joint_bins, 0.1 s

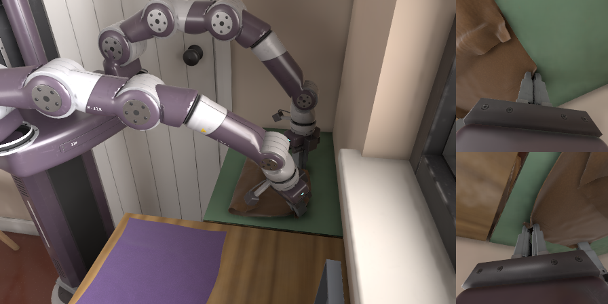R joints -26 85 3 33 22 41 -51, 618 139 778, 20 36 -91, -88 47 -1, 9. L joints 14 62 16 61 0 41 -42, 555 312 773, 1 0 -100, 47 88 0, 7. Torso joints 682. Base. Camera 803 -486 1371, -44 71 -55, 86 50 -3

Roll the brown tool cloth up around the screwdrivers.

128 125 130 131 130 126 126 10 127 127 129 130 128 127 129 5 128 128 128 128
